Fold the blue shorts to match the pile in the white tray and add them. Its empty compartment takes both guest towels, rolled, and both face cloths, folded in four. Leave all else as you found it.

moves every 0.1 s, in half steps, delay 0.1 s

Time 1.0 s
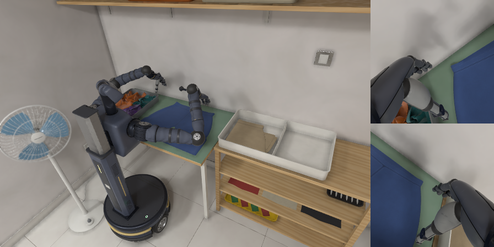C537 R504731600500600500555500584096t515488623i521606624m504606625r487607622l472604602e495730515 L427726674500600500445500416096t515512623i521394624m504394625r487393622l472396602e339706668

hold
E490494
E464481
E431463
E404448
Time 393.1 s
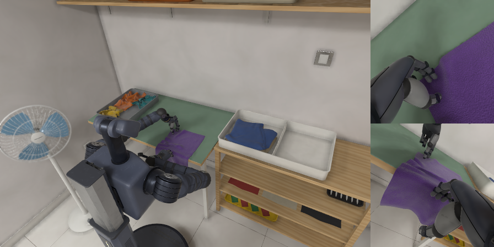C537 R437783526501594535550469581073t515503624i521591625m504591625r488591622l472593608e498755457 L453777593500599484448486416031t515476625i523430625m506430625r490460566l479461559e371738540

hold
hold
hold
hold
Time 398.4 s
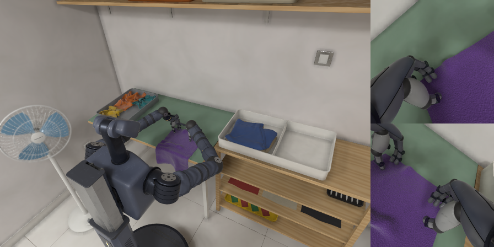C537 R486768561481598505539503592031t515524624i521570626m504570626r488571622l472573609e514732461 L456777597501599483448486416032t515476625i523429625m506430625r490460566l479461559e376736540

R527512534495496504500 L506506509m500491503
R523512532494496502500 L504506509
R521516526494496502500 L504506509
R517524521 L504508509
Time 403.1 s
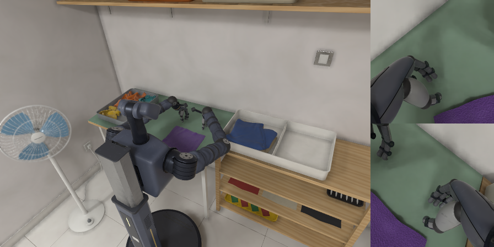C537 R508772593477597498534510593031t515524624i521570626m504570626r488571622l472573609e530732493 L471772621501599484448487416031t515476625i524430625m506430625r490460566l479461559e388737570

R475500458 L475498458
R475500460 L475500458
R475502460 L475502458
R476502462e516506481 L477502460
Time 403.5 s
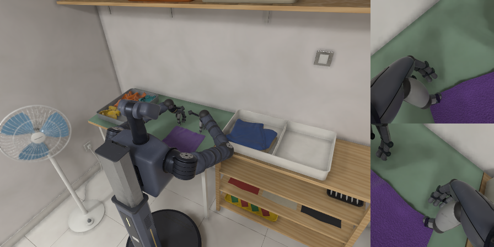C537 R502772584477597498534510593031t515524624i521570626m504570626r488571622l472573609e534736486 L464772611501599484448487416031t515476625i524430625m506430625r490460566l479461559e378741568

R477502464 L479502463
R479506470 L480506467
R483516473 L484516472e474504493
R487522479 L487522477
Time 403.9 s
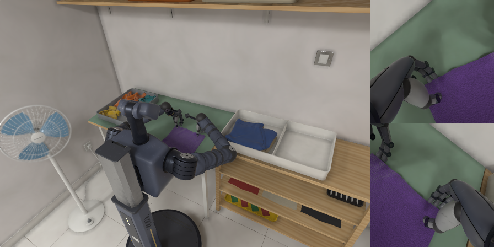C537 R497773577477597498534510593031t515524624i521570626m504570626r488571622l472573609e536737484 L460773604501599484448487416031t515476625i524430625m506430625r490460566l479461559e373742566

R492524486 L491524484
R494518491 L496518491
R499508496
R499504498r500499500
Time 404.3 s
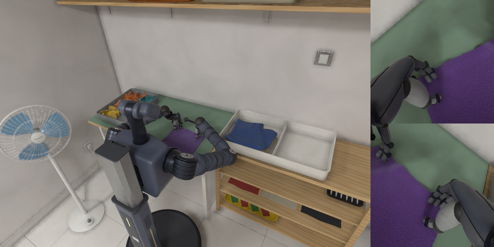C537 R495777574477597498534510593032t515524624i521570626m504570625r488571622l472573609e536740481 L458777600501599484448486416031t515476625i524430625m506430625r490460566l479461559e369744565

R499504498m500499500 Li500501500
hold
Lm500501500
R499506498r500498500
L499504498
R499506498m500498500
R499508498 Li499501500
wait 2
Rm500498499 Lm500502500
hold
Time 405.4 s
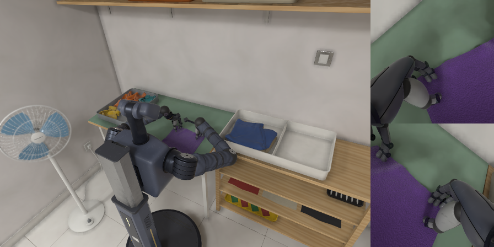C537 R495777574477597498534509594031t515524624i521570626m504569625r488571622l472573609e536740481 L458777600501599484448487416031t515476625i523431625m506429625r490460566l479461559e369744565

hold
R500506500 L501504502
R502508506m499500501r500498500 L505504507i501500501
R507508512 L507504512
R512508519 L512504519i501498500
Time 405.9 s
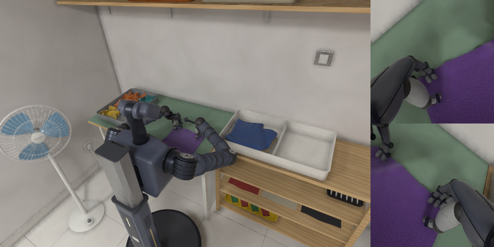C537 R496778575477597498534510594030t515524624i521570626m504567624r488568621l472573609e536740481 L459777601501599484448486416029t515476625i523432626m506433625r490460566l479461559e370744565

R516508524m500504501 L516506524m500498501
R517510527m500506502r499505501 L517506526i500496500m500496501
R518510529m500508503r499506501 L517506526i500495501
R518510529i500502500m500510503r499508502 L516508528i500494501m500493502
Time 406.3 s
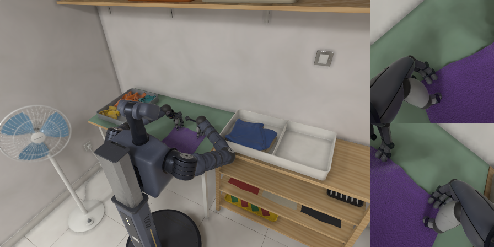C537 R498778579477597498534510593028t515524624i521568625m504564623r488565620l472573609e534739484 L462778606501599483448486416027t515476625i523433625m506435624r490460566l479461559e375743566

R520512529m500511503r499509502 L516508528i501494501m500493502
R521514530i500503500m500512503r499510502 L516508528i501493501m500491502
R521514530498500501500m500513504r499510503 L517510527i501492502m500491503
R523514530i500503500m500514504r499512503 L517510527m500491503
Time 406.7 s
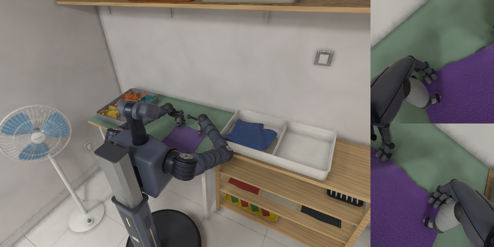C537 R501778584477597498534510593028t515524624i521568625m504565623r488565620l472573609e533738487 L464778610501599483448486416028t515476625i524433625m506433624r490460566l479461559e378743567

R523514530m500514504r499513503 L518510529i501492501m500490503
R523516532i500503501m499514504 L516512530
R523516532m499514504r498514503 L516512530i501491501m500489503
R523516532m499515504r498514503 L516512530498500501500m501489503
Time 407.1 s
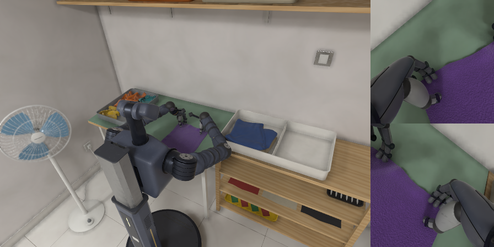C537 R504778589477597498534510593030t515524624i521571625m504567624r488567620l472573609e530736490 L467778615501599484448486416029t515476625i524431625m506433624r490460566l479461559e383741568

R523516532m499515504r498514503 L519512531
R523518532m499515504r498514503 L519514531m501488503
R523518532i500501500 L516514530
R523518532i501500500r499514502 L517512532i501492501
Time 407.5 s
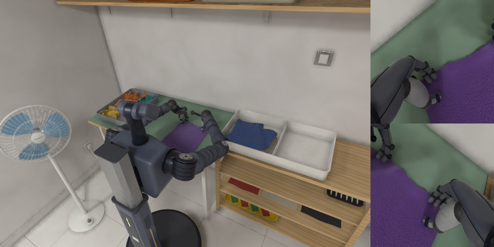C537 R507778594477597498534510593032t515524624i521571626m504569625r487569621l472573609e527734494 L471778619501599483448486416030t515476625i524430625m506432624r490460566l479461559e388740568

R523520532r499514502 L517512532m500488503
R525520531i500499500m499514504 L519514531
R522520528m499515504 L517514527
R520520524 L513514523m500489503
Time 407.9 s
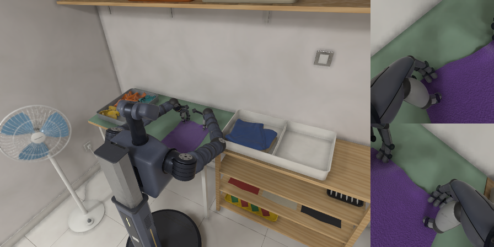C537 R510777599477597498534510593032t515524624i521571626m504569625r488570622l472573609e524732498 L474777624501599483448486416031t515476625i524429625m506430625r490460566l479461559e394738569

R516518517 L509514518i500494501
R513520510 Li500495501
L504514509499500503500m500488504
Rm499515503
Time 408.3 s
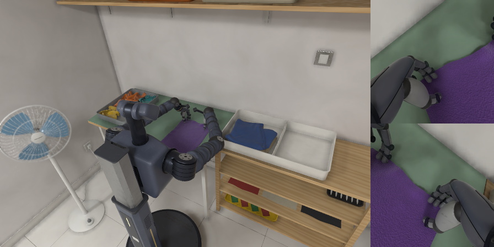C537 R511777601477597498534510594032t515524624i521570626m504570626r487572622l472573609e522730500 L475777626501599483448486416031t515476625i524429626m506430625r490460566l479461559e396737569

L503514507
Rr499510502 Li501496501
hold
Li501497501m501489503
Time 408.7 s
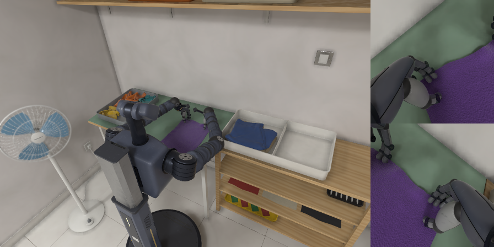C537 R511777601477597498534510594032t515524624i521570626m504570626r487572622l472573609e522731500 L475777626500599483448486416032t515476625i524428626m506430626r490460566l479461559e397736569

Li501497500
Rm499514502r499509501 Li501498500
hold
R509520505m499513502 Li500498500
Rr499508502
R508516503 L502512506
R506504500496500501500m499512503 L500498500i500498500m500488502
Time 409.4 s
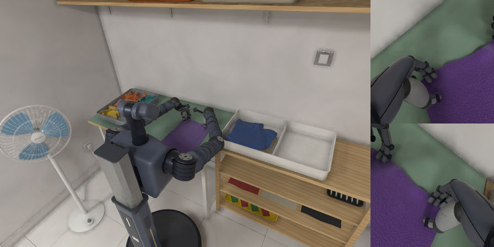C537 R511777601477597498534510594032t515524624i521570626m504571625r488572622l472573609e522731500 L475777626500599484448486416031t515476625i524429626m507431626r490460566l479461559e397736569

R501490493 L495484493
R493474483500502500500m500508502r499505501 L491470482501500497500i500501500
R484462472506506498500m500503501r499501500 L484460470506500493500i500502500m500499500
R477460464511508496500m500493499r500494499 L478460461509500490500i500503500m500508499
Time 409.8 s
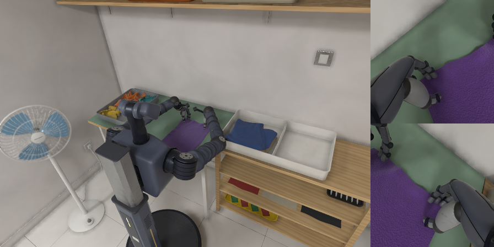C537 R511774599478597498535510593038t515524624i521570626m503582628r487579624l472573609e527731496 L474773624501599484448487416037t515476625i524428626m507419628r490460566l479461559e390737570

R473464459513510495500m500489498r501493498 L475464458512500487500m500510498
R470470458515510494500m501490498r501494498 L474470457512500487500m500508498
R469474454515510494500m501495498r501497499e529512465 L472474453512500487500
R467476451515510494500 L468478448514502486500
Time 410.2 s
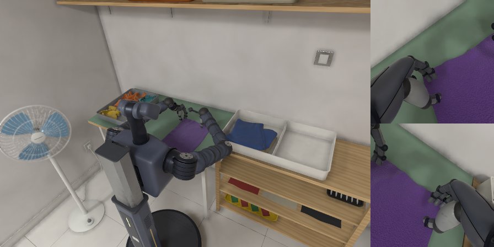C537 R506767592482598509542500591033t515524624i521570626m504572626r487572622l472572609e532734490 L469766616510599492447498415032t515476625i524430626m507428626r490460566l479461559e380740568

R464480448514510492500 L466482442514502486500
R458486444512512493500 L465486439512500487500
R459490445512512493500 L465490439511500489500e433504477
R467494455510508494500 L471494449510502492500
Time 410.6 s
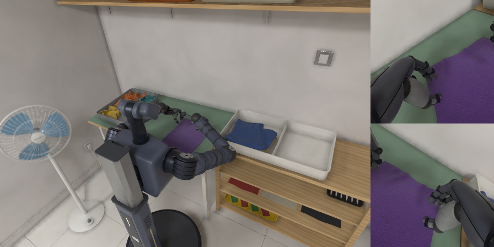C537 R498762581488597521549487586032t515524624i521570626m504570625r488571622l472573609e536738483 L462762605520598503448513416031t515476625i524430626m507429625r490460566l479461559e365743564

R478498468507504497500 L481498464506502493500
R490500485 L491500484
R496502495 L499502496
hold
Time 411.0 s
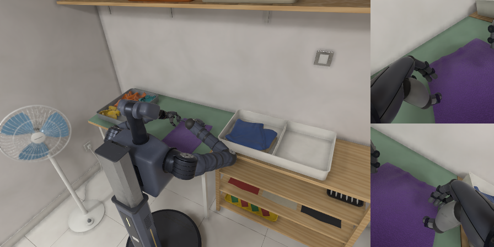C537 R493761574492596527552480583032t515524624i521570626m504570625r488571622l472572609e536741481 L458761597525596508448520417031t515476625i524430626m507429625r490460566l479461559e356744560

hold
R500500500 B499500500
B490500500
B475500500
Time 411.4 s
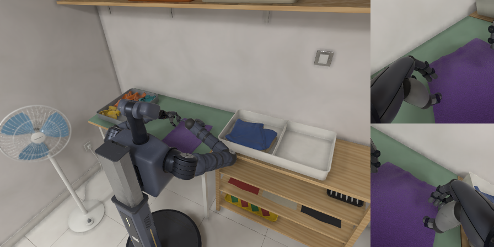C537 R492761573492596527552481583032t515524624i521570626m504570625r488571622l472573609e535741479 L458761597525597507448520417031t515476625i524430626m507429625r490460566l479461559e355744559

B461500500
B451500500
B446500500
B448500500
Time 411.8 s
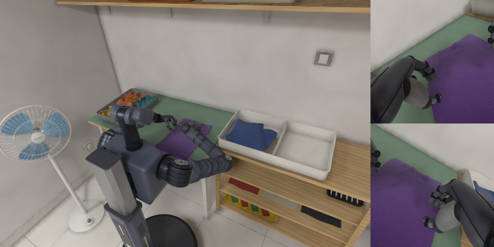C537 R483761558492596527552481583032t515524624i521570626m504570625r488571622l472572609e525741463 L448761581525597507448520417031t515476625i524430626m507429625r490460566l479461559e345744543

B456500499
B469500499
B485500500
hold
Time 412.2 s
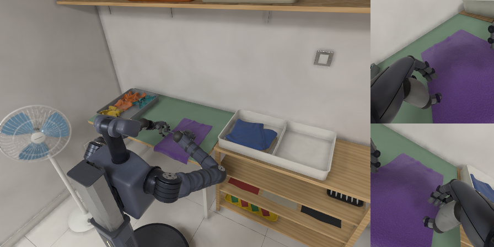C537 R474761544492596527552480583032t515524624i521570626m504570625r488571622l472572609e518741452 L439760567525596507448520417031t515476625i524430626m507429625r490460566l479461559e338744532

hold
hold
hold
hold
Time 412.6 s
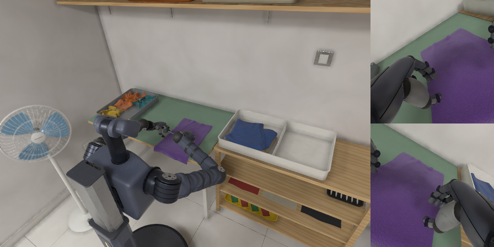C537 R474761544492596527552481583032t515524624i521570626m504570625r488571622l472572609e517741451 L439761567525597507448520417031t515476625i524430626m507429625r490460566l479461559e338744531

Lt500503500i500496501m500499500
Lt500512501i499485502m499492501r500501509l501501503
Lt500525501i498473501m499479502r498493535l501503519
Lt500530499i497472498m498474501r496463553l498483543
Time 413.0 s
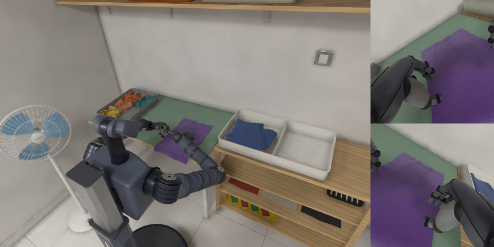C537 R474761544492596527552481583032t515524624i521570626m504570625r488571622l472572609e517741451 L439761567525597507448520417039t515480625i524425627m506427626r490461568l479461560e338744531

Lt500524497i498481497m498474499r495438543l493448543
Li499490497m498483498r498447520l492434521
Lr502473503l496456501
Lm500497499r502487498l499481493
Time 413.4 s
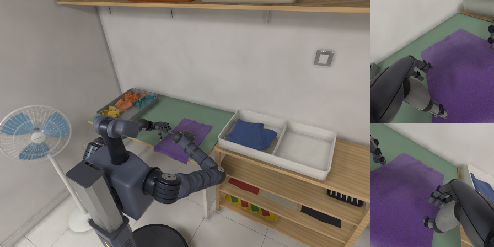C537 R474761544492596527552481583032t515524624i521570626m504570625r488571622l472572609e517741451 L439761567525597507448520417096t515510624i521396625m504397626r486407623l473416610e338744531

R499500498t500497500i500503500m500503500r500503500l500503500 Lt500495501i500502501m500502500r501499499l500501500
R494500490506500498500t500490500i500510500m500510500r500510500l500509500 L494500490505500496500t500485501i500511501m500511500r500508499l500509504
R485502480510500494500 L487502477510500492500t500484501i500511501m500512500l500512504
R474502467518500491500l500507500 L478504461516502487500t500488500i500512500m500511500r500511500l500512502
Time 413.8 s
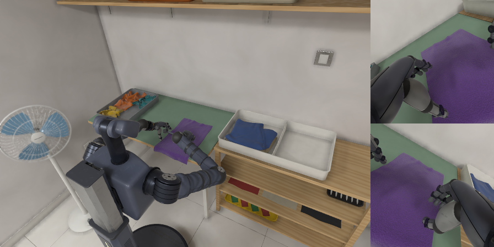C537 R473762543493595530552478583044t515518624i521576626m504577625r488577622l472578609e517742450 L438761566527596509448523418085t515502624i521402626m504401625r487404622l473407608e334744529

R468504459523500487500 L474504450521502483500t500488500i500511500m500512500r500511500l500504500
R467508455526500485500 L471506449523502482500t500493500i500512500m500512500r500511500l499500499
R468508457526498485500e497526475 L474508450523502482500t500494500i500505500m500511500r500504500l499500499
R468510459526498485500e495524478 L474510452522502480500i500505500m500505500r500503500l500502500
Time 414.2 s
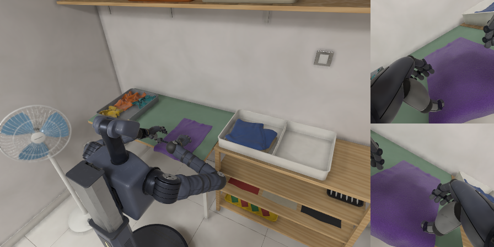C537 R468762536501590543549462578052t515514624i521580626m504580625r488581622l472583609e517747446 L434762558537590522450539422060t515489624i521415626m504414625r487416622l473415609e325746522

R471510460526500485500 L473512455522502480500t500495500m500501500
R474512461527500487500 L475514458522502480500t500499500i500501500m500501500
R474514463527500487500 L475516460525500481500t500495500i500502500m500503500e460516432
R474522463526500485500 L476522462525500481500t500501500i500501500m500501500e466524421
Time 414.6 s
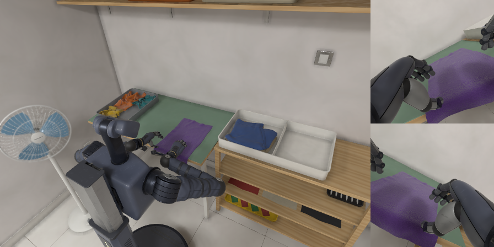C537 R462764528510579561543442569052t515514624i521580626m504580625r488581622l472583609e515753440 L428764549550579535457558431051t515485624i521419626m504419625r487418622l473417609e313748509

R474528461527500482500 L476526462527500482500e471536402
R477532464526500483500 L475532465527500482500t500503500
R479534470524500484500 L479536470524500484500e499550373
R483538474523500487500 L482540477523498487500e512546379
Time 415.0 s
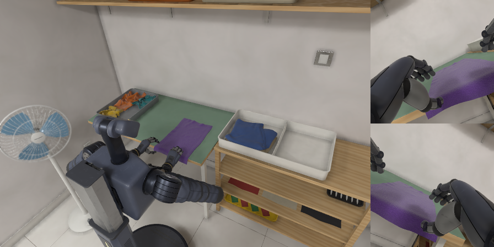C537 R456769519520562576534423554052t515514624i521580626m504580625r488581622l472583609e511761434 L423769540561561550467578446051t515486624i521420626m504420625r487419622l473417609e307758482

R488538481521500487500 L485542484522498489500e516532416
R491538489521500487500 L491542489522500489500e509514468
R497542497521500487500 L498542494521500487500e507504519
R503546507521500487500 L506544504522500485500e515508543
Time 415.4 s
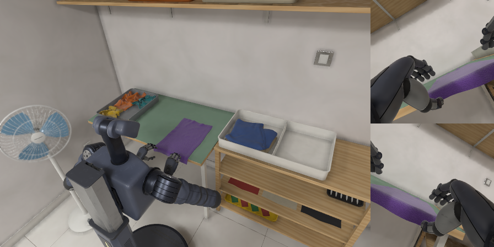C537 R454776516525548584527413542052t515514624i521580626m504580625r488581622l472583609e508764432 L420776537565549559473586457052t515487624i521420626m504420625r487419622l473417609e308762471

R507542512517498489500 L509540511519500488500e524516538
R509532511511498491500 L510530513514502492500e524518523
R507516508507500495500 L508516510e516512513
R503506503504500499500 L504506505504500499500
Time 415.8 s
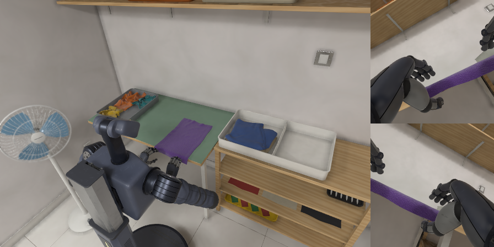C537 R455784518528535590519407530052t515514624i521580626m504580625r488581622l472583609e506766432 L422784539569534564481593470052t515487624i521420626m504420625r487419622l473417609e313764478

hold
hold
hold
R503500503 L496500506
R507500506 L494500511
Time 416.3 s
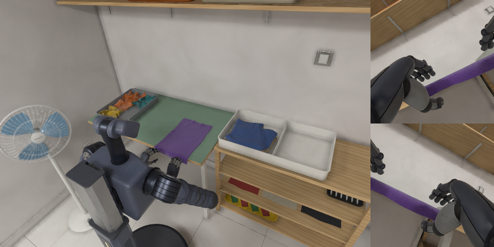C537 R455785519528533590518406529052t515514624i521580626m504580625r488581622l472583609e505766433 L423785540569533565482594471052t515487624i521420626m504420625r487419622l473417609e313765480

R510498509 L492498518
R511498511 L492498523498500501500
R511500511 L492500523
R513500512 L494500522
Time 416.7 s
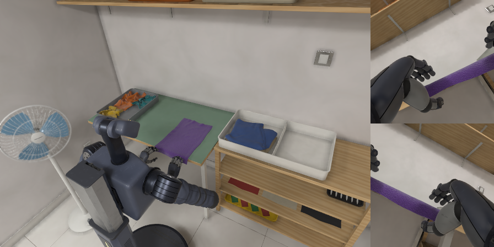C537 R457785520528533590518406529052t515514624i521580626m504580625r488581622l472583609e506765433 L421785543569533564482594471052t515487624i521420626m504420625r487419622l473417609e313764481

R513498512500502500500 L498498522
R512496514e504490509 L502498521
R510498515 L504498520
R510498515498500501500 L506498519
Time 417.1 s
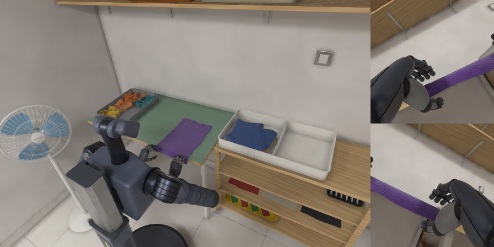C537 R460784524529533590518406529052t515514624i521580626m504580625r488581622l472583609e507764435 L421785548569534564481594471052t515487624i521420626m504420625r487419622l473417609e314763485

R513498516 L510498520
R515498520 L514498518
R515498522 L515498520
R513496521 L512498519
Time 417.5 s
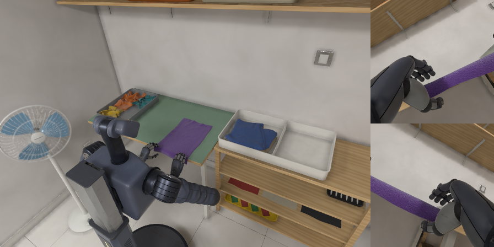C537 R463784527529534590518406530052t515514624i521580626m504580625r488581622l472583609e508763435 L423784552569534564482594471052t515487624i521420626m504420625r487419622l473417609e316764487

R510494513 L510494513
R504492505 L505492507
R501490502 L501488504
R500490500 L500488500
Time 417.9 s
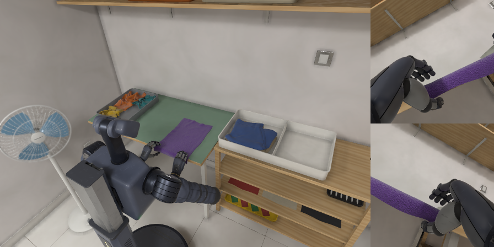C537 R465783530528534590519406530052t515514624i521580626m504580625r488581622l472583609e509762436 L425783555569534564481594471052t515487624i521420626m504420625r487419622l473417609e317765488

R500492500
L500498500
hold
hold
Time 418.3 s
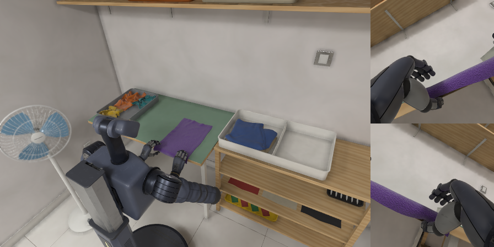C537 R465781530528534590518406530052t515514624i521580626m504580625r488581622l472583609e509761436 L425782555569534564482594471052t515487624i521420626m504420625r487419622l473417609e317765488

R499500496t500505500i500495500m500496500r500496500l500496500 L499500496t500496500i500504500m500505500r500504500l500504500
R498502494t500506500m500495500r500495500 L498500494t500495500i500505500r500505500l500505500
R497502493i500495500r500495500l500496500 L497500493t500495500i500505500m500505500r500505500l500505500
R497500493502500499500t500504500i500494500m500495500r500495500l500496500 L495500493t500496500i500505500m500505500r500506500l500505500
